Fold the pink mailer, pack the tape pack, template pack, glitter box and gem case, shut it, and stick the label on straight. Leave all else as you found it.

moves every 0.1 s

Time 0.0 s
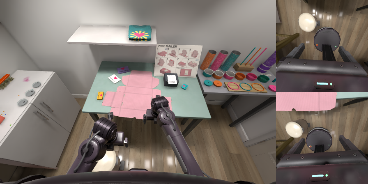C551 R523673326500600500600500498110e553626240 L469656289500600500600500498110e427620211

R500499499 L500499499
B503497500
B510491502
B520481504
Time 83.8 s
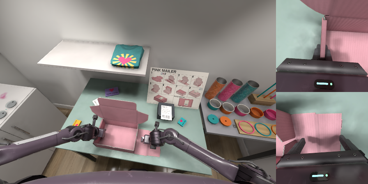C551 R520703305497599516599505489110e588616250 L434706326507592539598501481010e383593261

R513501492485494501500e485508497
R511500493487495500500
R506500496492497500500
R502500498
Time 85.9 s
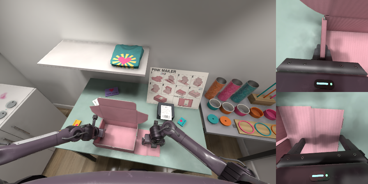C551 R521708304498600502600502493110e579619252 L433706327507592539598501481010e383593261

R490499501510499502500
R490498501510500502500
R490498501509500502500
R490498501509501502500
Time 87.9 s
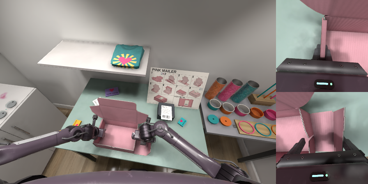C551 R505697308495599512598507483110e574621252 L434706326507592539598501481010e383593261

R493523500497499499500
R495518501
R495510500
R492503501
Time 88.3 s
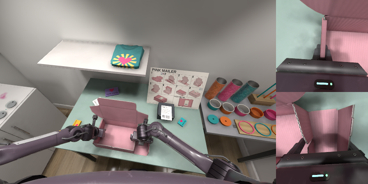C551 R503705308497599510599505484110e570621255 L433706326507592539598501481010e383593261

R492501501
hold
hold
R493500500500500503500
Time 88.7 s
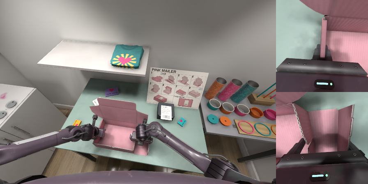C551 R502705308498600509599503484110e569622256 L433706327507592539598501481010e383593261

R492497500
R491492501e501500501
R489485501e499501500
R487479502e495502497
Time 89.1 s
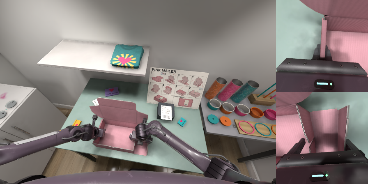C551 R502702308498600509599503484110e568622256 L433706327507592539598501481010e383592261

R483476502
R479476503
R476478503
R473481504
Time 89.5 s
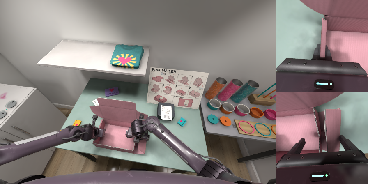C551 R496692309498600509599503484110e561623254 L433706327507592539598501481010e383593261

R472485504
R472489504
R474492504
R477494503
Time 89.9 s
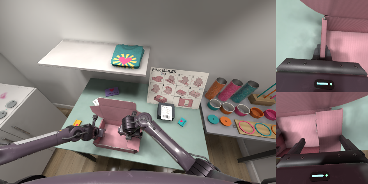C551 R485686311498600509599504484110e552623256 L434706327507592539598501481010e384593261

R480497503502501502500
R483501502503501502500
R488503501503500501500
hold
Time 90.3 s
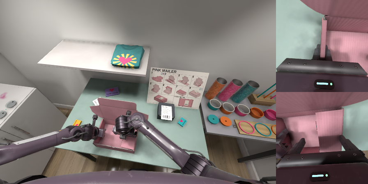C551 R478686312498599512599504484110e550622259 L434706326507592539598501481010e383592261

hold
hold
R492506501504501501497
R485512501507502499472
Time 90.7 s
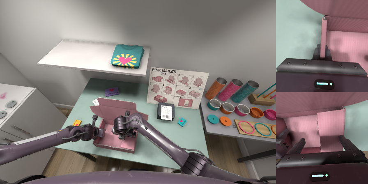C551 R477686312499599515599503484110e550621261 L434706327507592539598501481010e383592261

R486519503509501496500
R492525504510500493460
R503523505510500492460
R512519504510500492460
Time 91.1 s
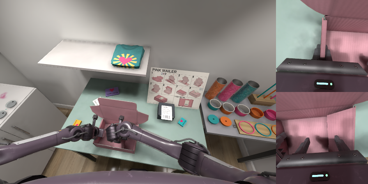C551 R474695314510595528598494483072e548617270 L435706326507592539598500481010e384592261

R517516503509499492460
R518514503508499493463
R517513503507499493500
R517512503507499493500
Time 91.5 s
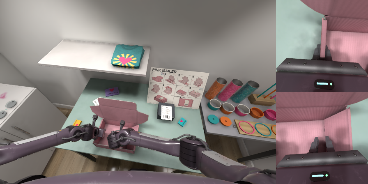C551 R481701315521589540597485483020e548615273 L434706326507592539598501481010e384592261

R517509502507499494500
R518507500506498496500
R516502499504499498500 L501510498
R514498498 L500510498
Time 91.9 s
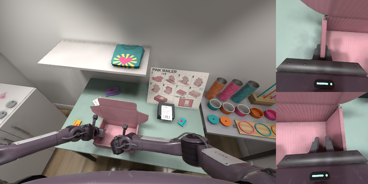C551 R488704315526584548597480483019e550614275 L434706326507592539598500481010e384592261

R514496498 L498510499
R515496498 L495510499
R514496498e511498503 L494510499
R517497499 L492510499
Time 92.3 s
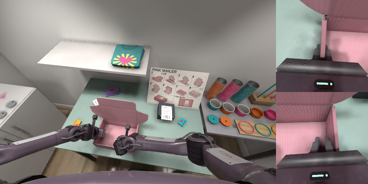C551 R491702314524584548597481483017e555614276 L435706326510592539598498480010e384592260

hold
R513502500
R512507500
R512512500
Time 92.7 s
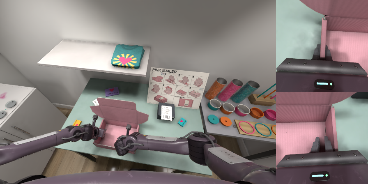C551 R492702314524585548597482483015e556614276 L435706326509592539598498480010e384592260

R511514500
R511515500
R511516500
R511517500
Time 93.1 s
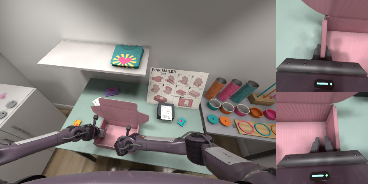C551 R491705315524584548597481483017e553614277 L435706327508592539598500481010e384593261

R512516500
hold
hold
R505509501 L490510499
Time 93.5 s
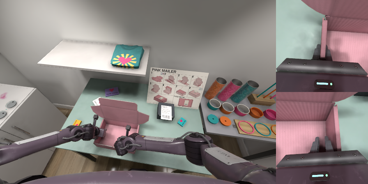C551 R491706315525584547597481484017e553614276 L435706327508592539598500481010e384593262

R499505502 L492510499
R493500503 L495511498
R490496504 L497511498
R491497503
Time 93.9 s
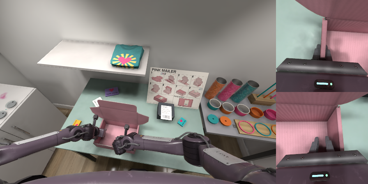C551 R489705315526584547596480483020e550614276 L435706326508592539598500480010e383593261

L497510498
hold
R499499499
hold
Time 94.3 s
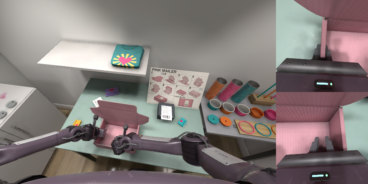C551 R488705315526584548596480483020e549614275 L435706326508592539598500480010e384593261

hold
R497489499499500501522 L497507498
R494476499497500502500 L497504498
R492462498496501506500 L497501498
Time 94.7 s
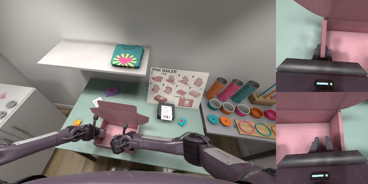C551 R486699314525585546597481484020e552614274 L435706326508592539598500480010e384592260

R493454497496501509500 L498498498
R496456498497501509500 L502498499
R501466498497502508500 L507499500
R509482498 L513499501502502499500
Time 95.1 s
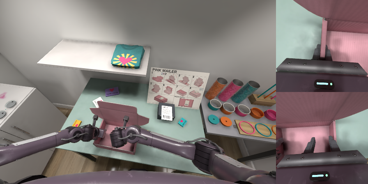C551 R485681314514590541598493482042e561617268 L436705325508591540598500480010e384592259

R516495498500502501500 L517500502501503500500
R520500498500503500500 L522500504501503500500
R525501498500503500500 L526500504501503500500
R529501498500504500500 L531500504501503500500
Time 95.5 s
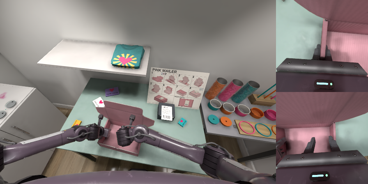C551 R493680313515591540598494479042e569618265 L444705327510591540597500475010e387595261

R532501498500504500500 L535500504501504500500e516511513
R534500497500504500500 L536500505501504500500e517511514
R535500497500505500500 L537501505501504500500e519512513
R535501497500505500500 L539501504501505500500
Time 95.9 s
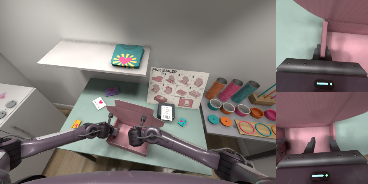C551 R507680312517591538596494472042e579617259 L460705329513591540595500470010e394600267

R535501498501505500500 L538501504500505500500
R534500498501504500500 L536501504500504500500
R532500498500504500500e518494491 L535501504501504500500
R528500497499504499500 L532500503501504500500
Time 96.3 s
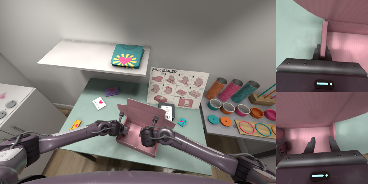C551 R521680312519591538594494466042e589614255 L475705331515591538593500463010e403605271

R525500498500504499500 L528500503500503500500
R521500498500503500500 L524501502501502499500
R517500499500502500500 L519501502501502499500
R512500498 L513501501
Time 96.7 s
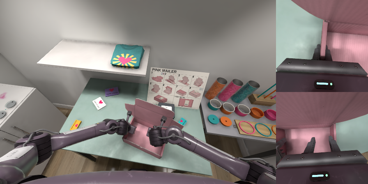C551 R531680311521591536592494462042e594612251 L486705332517591538591500459010e410608274

R507500499500501500500 L508501501501501500526
R503500499 L504501500e504499504
hold
hold
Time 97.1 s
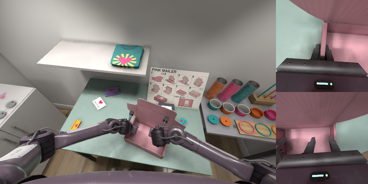C551 R533680311522591536592494461042e596611250 L488705333517591538591500458023e412608275

hold
hold
hold
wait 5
R505499492 L499489500
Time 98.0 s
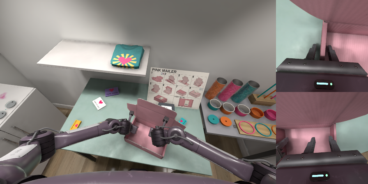C551 R533680311522591536592494461042e596611250 L488705333517591538591500458036e412608275

R510499485 L499476500
R514499481 L499465500
R515499480 L499460499e487491501
R516499479 L498464499500501499500e489491502
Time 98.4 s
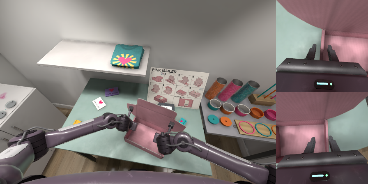C551 R539680303521591536592494461042e603606248 L488689333517591538591500458036e406605275

R516499481 L495473500500502499540
R514499483 L485485498499503500540
R511500485 L473494496499503500540
R506500490 L460501494500504501540
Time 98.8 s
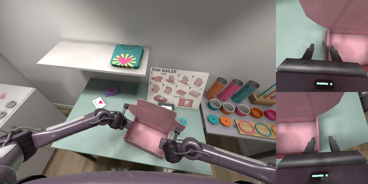C551 R545680296522591536592494461042e610599248 L479684332519591536589500454057e399601273

L451503493500504501540
R499500498 L448504492499504501540
L449504492499503500534e472477485
L450504493500503500500e474476485
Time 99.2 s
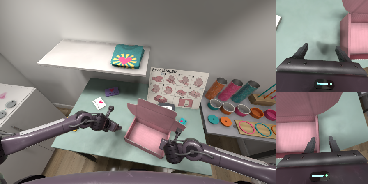C551 R545680296522591536592494461042e611598248 L455686329521592535586500449102e383589264

L450503493500503501500e478478484
L450503492499502501500e481479484
L450503492500502500500e483478485
L449503491500502500500
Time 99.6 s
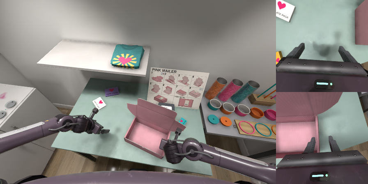C551 R545680296522591536592494461042e611598248 L435687326521592533584500446110e377582258

L449503491500502501500
L450503492500502500500
L451503491
L451503490499501500500
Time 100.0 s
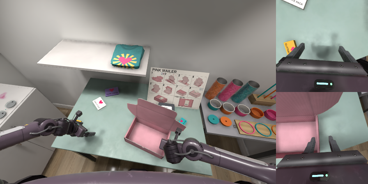C551 R545680296522591536592494461042e611598248 L413689322522592533583500444110e372573252

L451504489499502500500
L451504487500502499500
L452504486500502499500
L452504486500503500500
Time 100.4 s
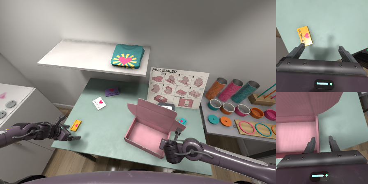C551 R545680296522591536592494461042e611598248 L391691317524592531581499441110e370568248

L452503487500503500500
L451503487500503500500
L454503487501504500500
L463502489501504500500
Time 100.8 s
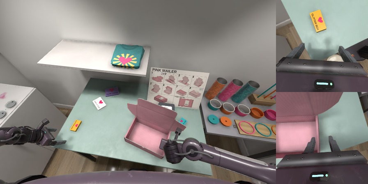C551 R545680296522591536592494461042e611598248 L370693312526592530577499436110e370568247

L474501492501502501500
L487500496501501501500
L497499498
hold
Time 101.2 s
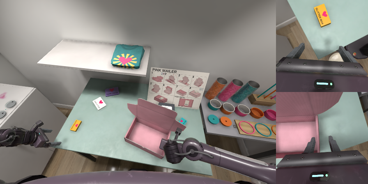C551 R545680296522591536592494461042e611598248 L365693311526591531576500435110e370568247

hold
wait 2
L501499498
L501498497
hold
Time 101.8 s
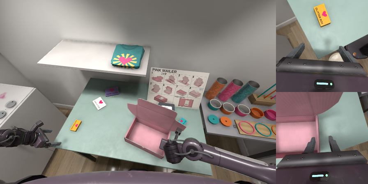C551 R545680296522591536592493461042e611598248 L365693310526592531576500435110e370568247

hold
hold
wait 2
Le501506495
Le501510493
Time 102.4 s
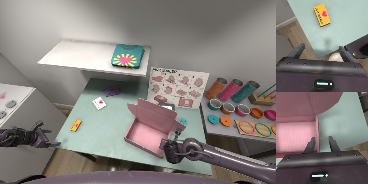C551 R545680296522591536592493461042e611598248 L365693311526591531576500435110e370569246

Le501510494
Le502510493
Le502512493
Le503512492
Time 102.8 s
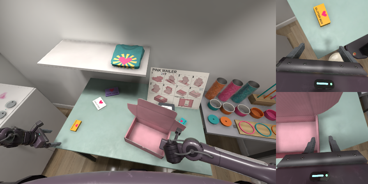C551 R545680296522591536592494461042e611598248 L365693310526592530576500435110e370573242

L501499500e504513492
Le505515492
Le506517491
Le507518491
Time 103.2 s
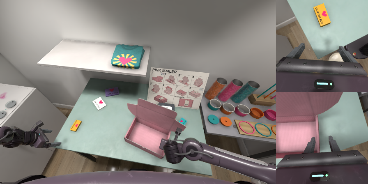C551 R545680296522591536592494461042e611598248 L365693310526592531576500435110e372579238

Le508519493
Le509520494
Le510521495
Le512522496
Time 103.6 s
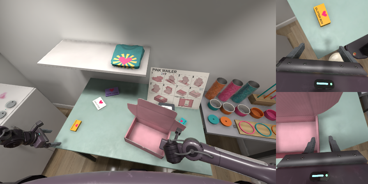C551 R545680296522591536592493461042e611598248 L365693310526592531576500435110e376587235

Le513522497
Le514522499
Le515521500
Le515520502
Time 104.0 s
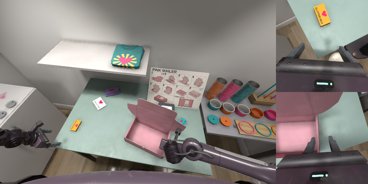C551 R545680296522591536592493461042e611598248 L365693310526592531576500435110e382596233

L500499500e516520503
Le517520505
L501499499e517518506
Le517517507
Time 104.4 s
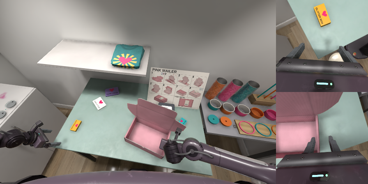C551 R545680296522591536592493461042e611598248 L365693310526591531576500435110e389604234

Le518516509
Le514512508
hold
hold
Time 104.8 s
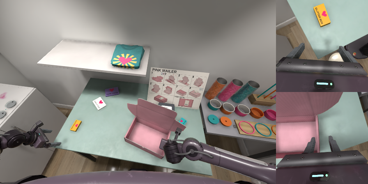C551 R545680296522591536592494461042e611598248 L365693310526591531576500435110e395609237

hold
L494500505498500502500
L487502512496500503500
L483502515496500504500
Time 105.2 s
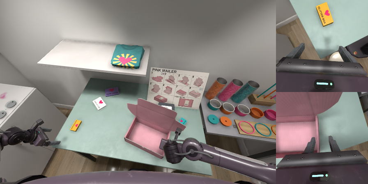C551 R545680296522591536592494461042e611598248 L362694313524593528576500435110e393608242

L484502514496500504500
L491500507
hold
hold
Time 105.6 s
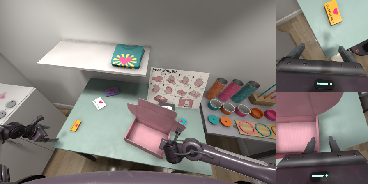C551 R545680296522591536592493461042e611598247 L357694317521595524576500435110e391605247

hold
L501499500
hold
Le504504503
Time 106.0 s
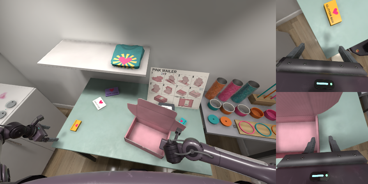C551 R545680296522591536592494461042e611598248 L357694317521595524576500435110e391605248

Le511509504
Le514511505
Le515511506
Le516511507
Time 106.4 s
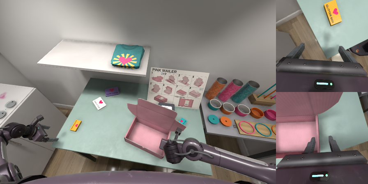C551 R545680296522591536592494461042e611598248 L357694317521595525576500435110e396609250

Le517511508
Le518510509
Le519509509
Le519509509
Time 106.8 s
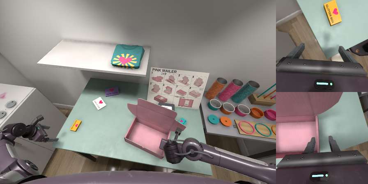C551 R545680296522591536592493461042e611598248 L357694317521595525576500435110e406615254

Le518508508
hold
hold
hold
